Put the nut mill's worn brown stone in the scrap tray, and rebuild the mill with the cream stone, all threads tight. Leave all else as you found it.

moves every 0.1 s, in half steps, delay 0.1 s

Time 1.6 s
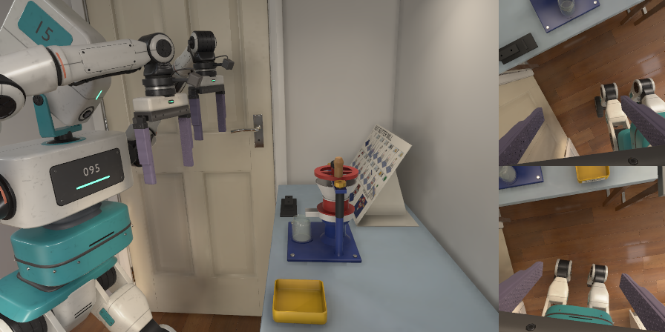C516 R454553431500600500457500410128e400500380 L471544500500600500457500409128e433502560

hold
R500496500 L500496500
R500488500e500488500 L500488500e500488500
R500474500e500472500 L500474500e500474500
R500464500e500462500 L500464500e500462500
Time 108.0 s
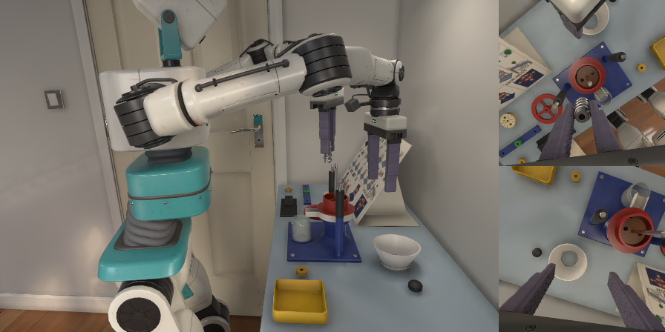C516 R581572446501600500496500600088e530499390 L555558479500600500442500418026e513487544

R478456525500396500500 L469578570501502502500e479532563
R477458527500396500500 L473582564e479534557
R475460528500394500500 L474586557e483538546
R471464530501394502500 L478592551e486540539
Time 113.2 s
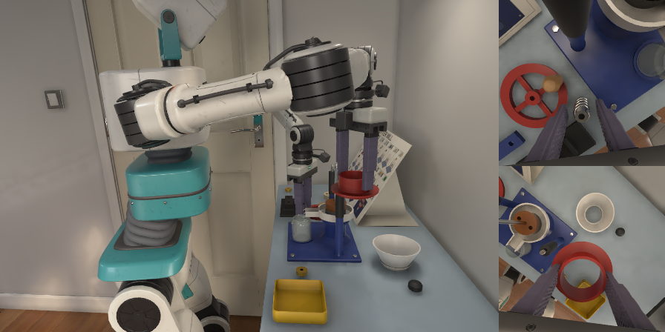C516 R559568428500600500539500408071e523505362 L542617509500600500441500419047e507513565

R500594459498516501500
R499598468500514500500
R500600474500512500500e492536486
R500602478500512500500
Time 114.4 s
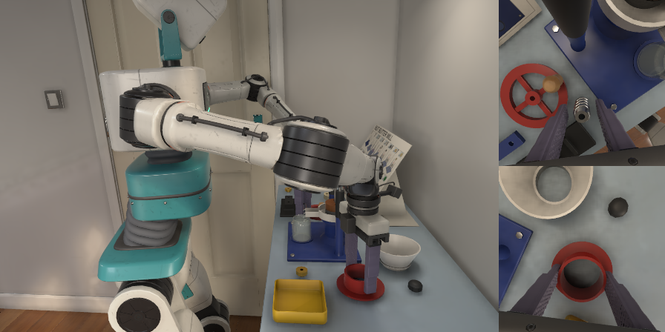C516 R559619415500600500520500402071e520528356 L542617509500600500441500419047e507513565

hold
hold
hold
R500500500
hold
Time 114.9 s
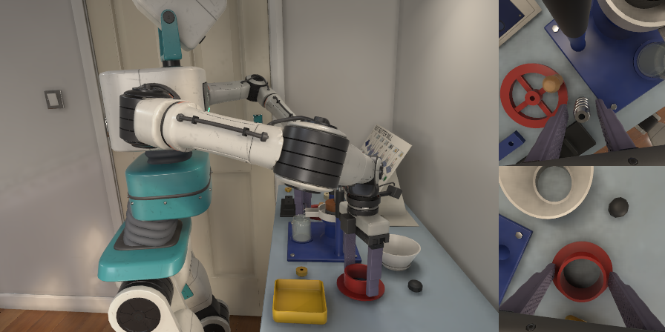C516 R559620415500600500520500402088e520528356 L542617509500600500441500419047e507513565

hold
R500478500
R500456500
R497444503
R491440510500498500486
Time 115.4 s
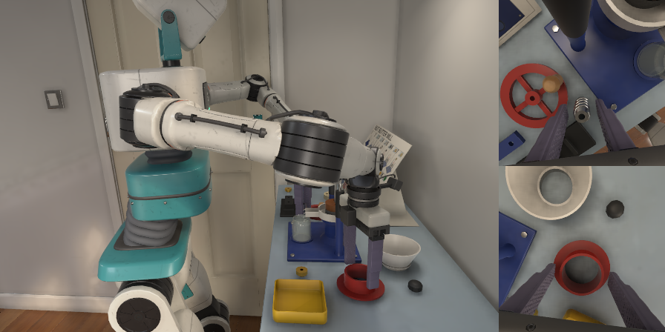C516 R558613415500600500520500402088e519526355 L542617509500600500441500419047e507513565

R482428525500496500500
R475416539500492500500
R472412551500490500500
R474412557499488503500e520456531 Le500498500
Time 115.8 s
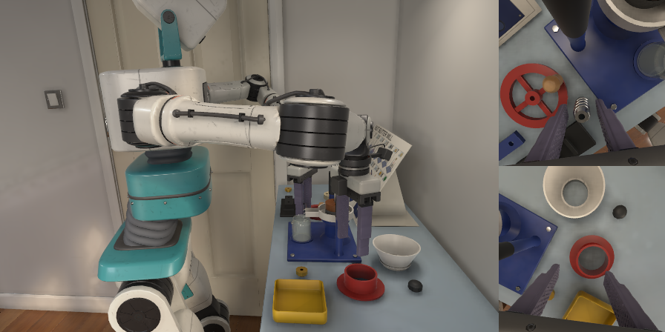C516 R554597422501600500524500403074e520519355 L542617509500600500441500419047e507513565

R477414560499488503500e522452541
R482416564500486500500 Le501496497
R485418567500486500500
R491420571501486502500 L502498499
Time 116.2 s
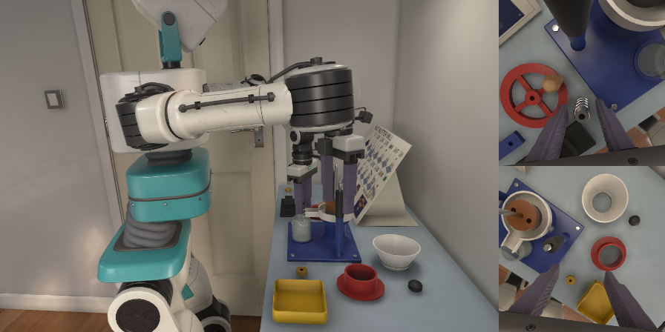C516 R549578435501600500534500406074e524510363 L542617509500600500441500419047e507513565

R499428579501486502500
R507440584500486500500
R518460584500486500500
R524482577500488500500
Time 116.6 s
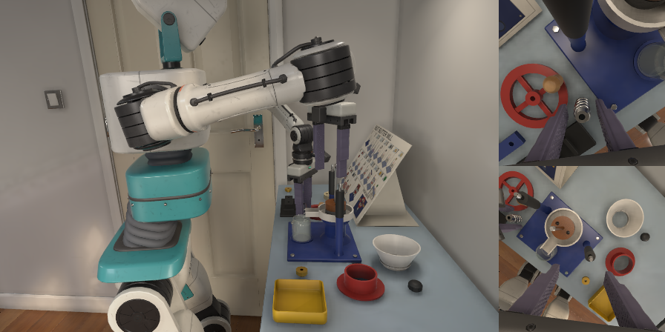C516 R550563453500600500544500410074e529502378 L542617509500600500441500419047e507513565

R528512566502490499500
R528542555502490499500
R527572543502490499500
R522592532502490499500
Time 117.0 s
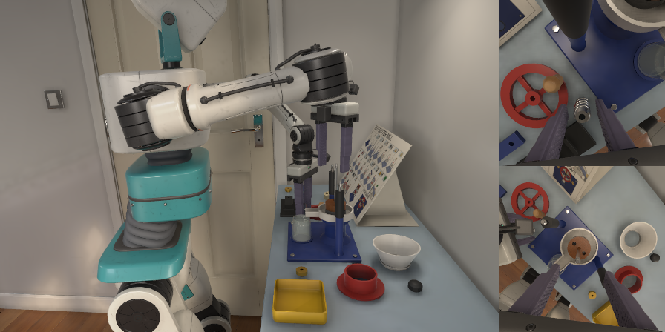C516 R556568467499600500551500414074e532504395 L542617509500600500441500419047e507513565

R515602520502490499500
R508602509501492497500
R503582503e504536505
R502558499500498500500e501520502
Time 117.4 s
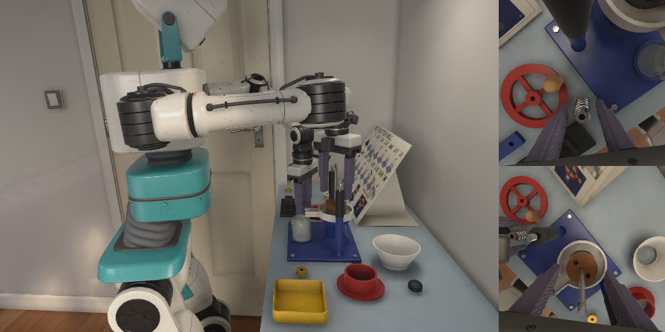C516 R558589470500600500556500417074e533515400 L542617509500600500441500419047e507513565

R502532499e499512503
R500516500
hold
hold
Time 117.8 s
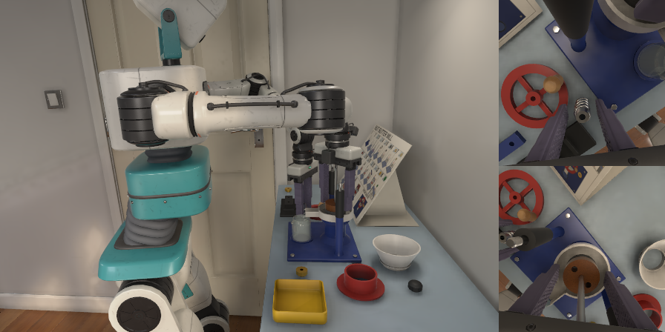C516 R559596470499600500557500418074e533518401 L542617509500600500441500419047e508512565

hold
R500500500499500498460
R500500500500500500460
R500500500500500500460
R500500500
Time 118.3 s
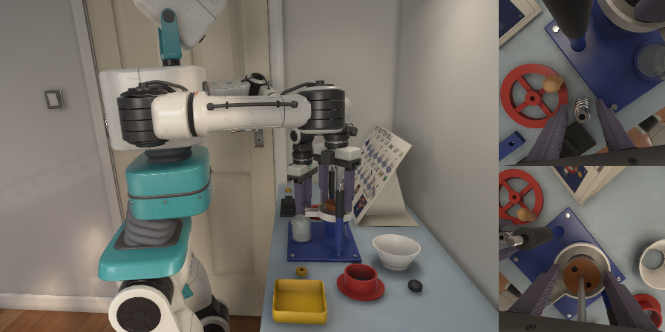C516 R559596470500600500557500418074e533518401 L542617509500600500441500419047e508512565

hold
R500500500500500500460
R500500500500500500490
R500498500500500500490
R500498500500500500490
hold
R500500500
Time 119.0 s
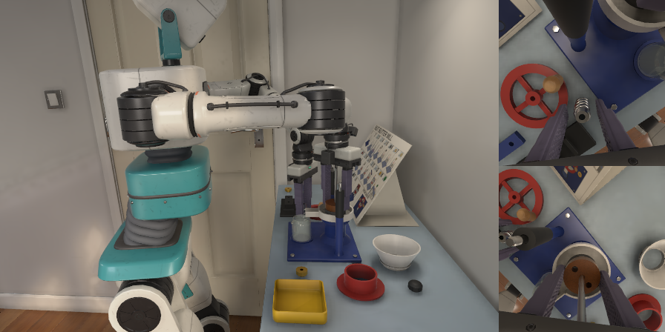C516 R559596470500600500557500418057e533518401 L542617509500600500441500419047e508512565

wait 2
R500480500 L500478500
R500458500 L500456500
R500438500 L501446502
R500426500 L502448506501500502527
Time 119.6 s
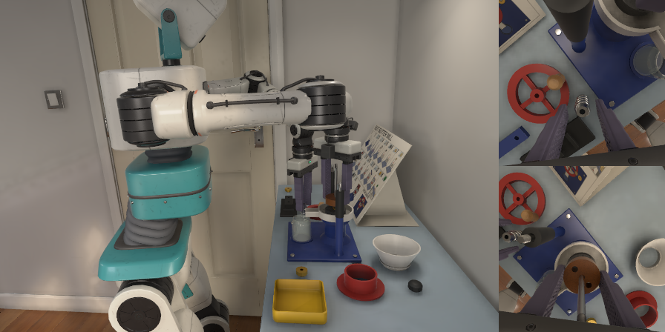C516 R559590470500600500557500418057e533516400 L542611509500600500441500419047e507510566

R500420500 L518456521
R500420500 L532470541
R500420500 L547484565
R500422500 L558496580
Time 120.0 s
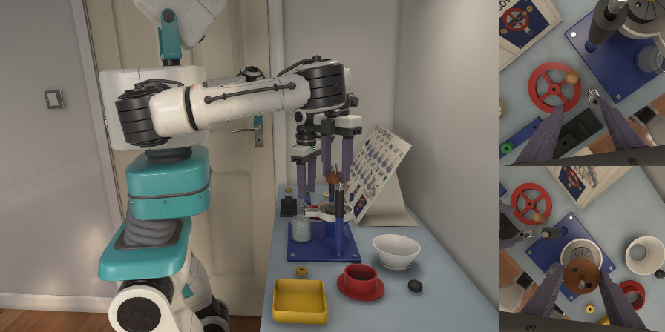C516 R559572470500600500557500418057e532508400 L547602515500600500441500420072e504506569

R497432499 L565508586502498499500
R495444493 L566514585
R487466475 L565518586
R476486454 L562524584e509522492
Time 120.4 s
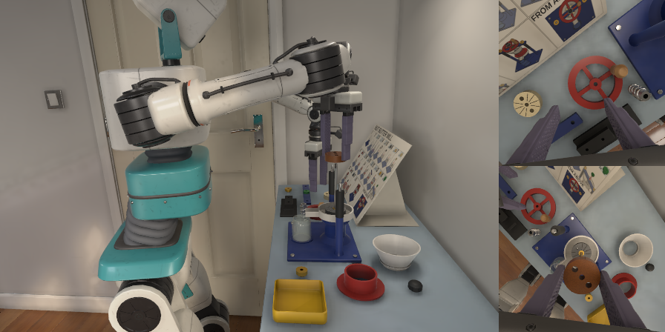C516 R558559469500600500557500418057e531500400 L561604534499600500441500419074e502510571

R462506431 L563530582e518522481
R453520416501498502500 L561532578501498497500
R451532410 L549534564
R450540413 L536536548
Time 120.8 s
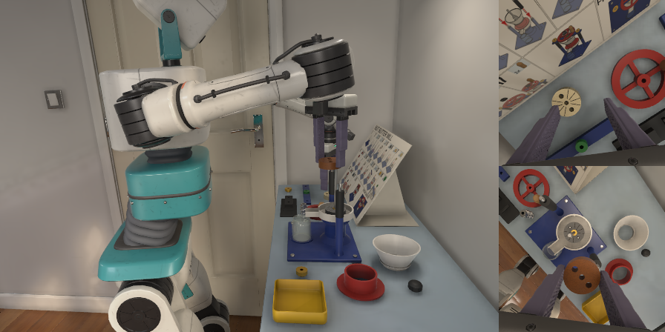C516 R549561453501600501558500418057e530501384 L574611552499600500442499418074e505515568

R451546414498498501500e472520410 L522522526
R452548414e467518416
R453552416499498503500 L502500499
R454556417
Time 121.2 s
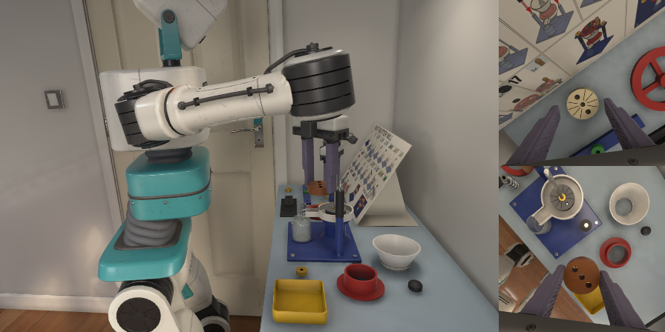C516 R540569437501600500558500419057e524505363 L578615556500600500442500418074e508521564

R456558421 L500500500500500500500
R456562423498498501500
R460568426
R462572431500498500500
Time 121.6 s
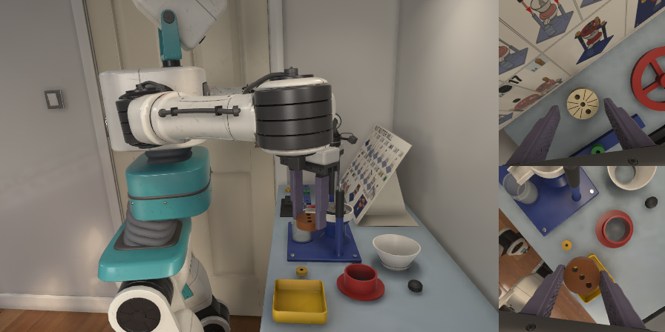C516 R529584417500600500559500420057e513513346 L578614556500600500442500418074e508521564

R465578439
R470582445
R480578463498498501500e472520479
R488566481
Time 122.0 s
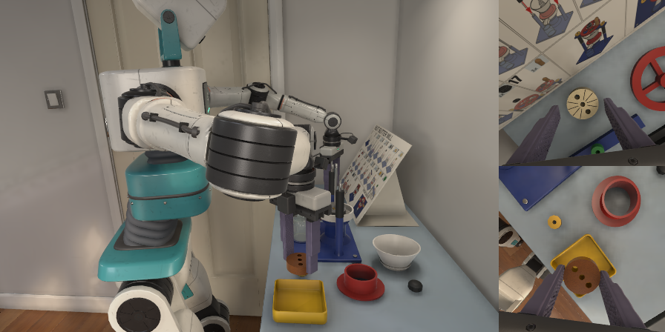C516 R522602404500600501560501420057e500520334 L578614556500600500442500418074e508521564

R497536493
R499510498
hold
R500498500
R500502500 L500504500
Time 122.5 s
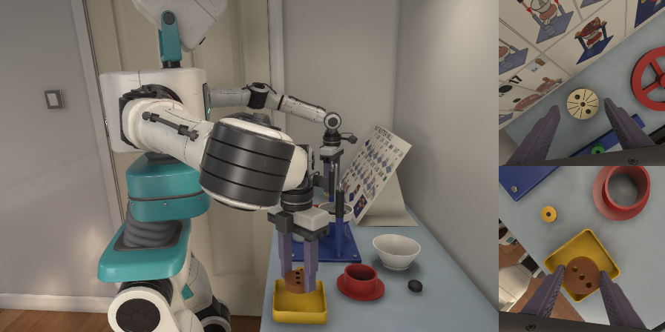C516 R521609403500600500561500421057e499523333 L578614556500600500442500418074e508521565

R502512499 L499514498
R502526499 L497526499
R501536502 L497532499
R500540500 L500530500
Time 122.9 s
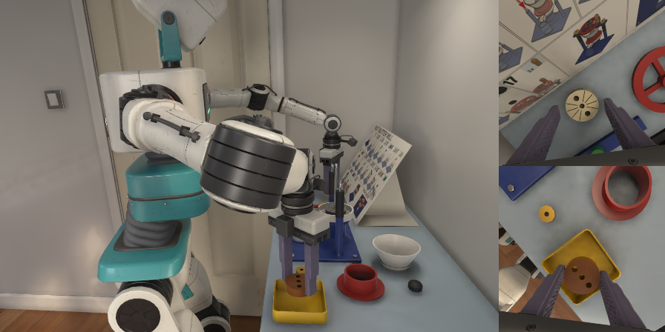C516 R521612402500600500561500421057e499524334 L577618556500600500442500418074e508523564

R500538500 L502522499
R500530500 L500512500500500500460
R500520500 L500504500500500500460
R500510500500500500510 L500500500500500500460e503494497
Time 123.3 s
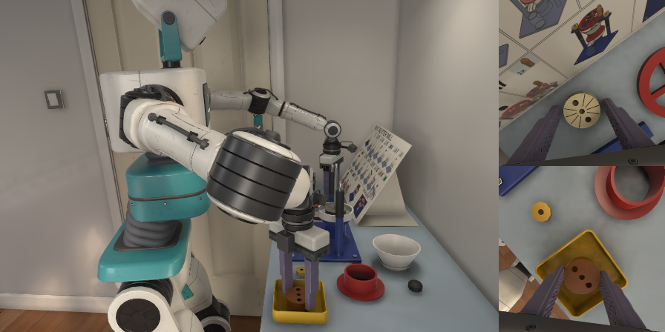C516 R521620403500600500561500421057e501527335 L577622556500600500442500418074e508526563

R500504500 L500500500
L500500500500500500460
L500500500500500500490
L500500500500500500490
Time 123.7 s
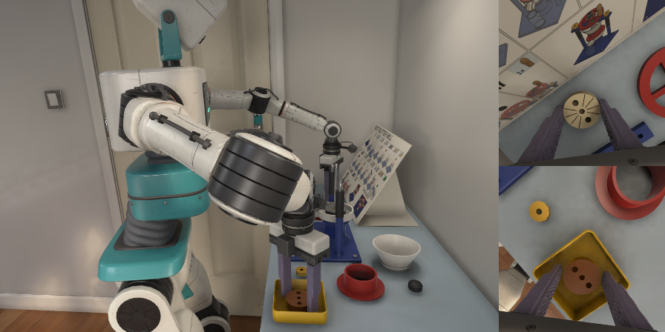C516 R521622403500600500561500421067e501528336 L577623556500600500442500418057e509525562

L500500500500500500490
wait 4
R500480500 L500478500500498500500
R500460500 L498454496500494500500
R505454502500502500500 L495428483500486500500
R518458506500506500521 L493414468500476500500
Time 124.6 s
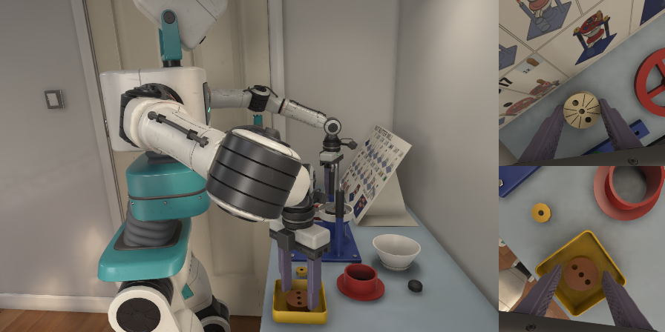C516 R521617403500600500561500421067e500526335 L577618556500600500444500417057e508522564

R543464514500514500500 L490410452500470500500e493444509
R571470524500524500500 L486414441499464503500e496440500
R589478532500532500500 L484422433499460503500
R597484533500538500500 L486426426500458500500
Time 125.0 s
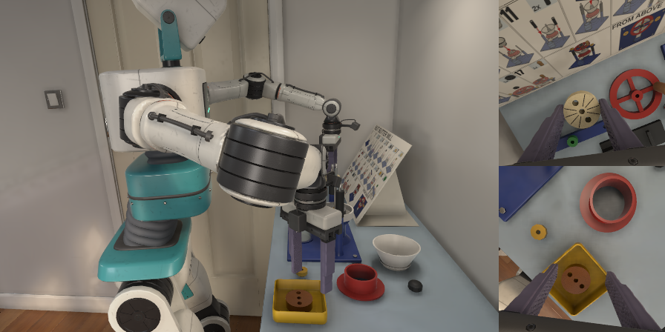C516 R531609406500600500552500414088e505523338 L575599546500600500463501407057e506510566

R597490535500538500500 L484430422500454500500
R594498532501534497500 L482432421498452501500
R576510524501524497500 L483436418498450501500
R553520517499514498500e526504535 L481438415498450501500e512456467
